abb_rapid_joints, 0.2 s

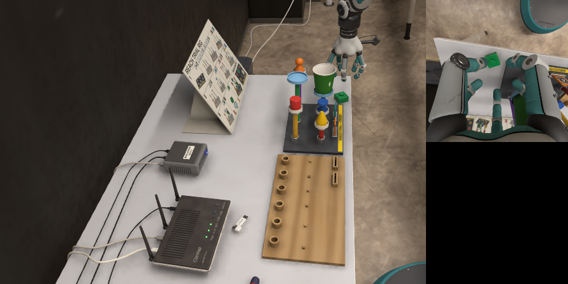R joints 55 45 89 0 47 -100, 406 -484 130, 0 1 -100, 71 71 1, 64, tips 0 -40 146, 38 -12 147, 24 32 146, -23 32 147, -37 -12 146. Torso joints 822. Base. Camera 464 1168 1087, 22 -76 -61, -97 -20 -10
MoveAbsJ [54.6,45.2,88.7,0.3,46.7,-99.7], vmax, fine, tool0;
g_MoveTo 63.8;
Set_thumb [0.0,-40.2,146.5];
Set_index [37.9,-12.3,146.8];
Set_middle [23.6,32.3,146.2];
Set_ring [-23.0,32.1,146.8];
Set_little [-37.4,-12.0,146.3];
Set_torso [822.4];
Set_base [0.0,0.0,0.0];

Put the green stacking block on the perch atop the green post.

MoveAbsJ [54.4,51.0,85.9,0.2,43.2,-100.3], vmax, fine, tool0;
g_MoveTo 64.3;
Set_thumb [0.0,-40.4,146.3];
Set_index [38.0,-12.5,146.9];
Set_middle [23.8,32.6,146.3];
Set_ring [-23.1,32.5,146.9];
Set_little [-38.2,-12.2,146.3];
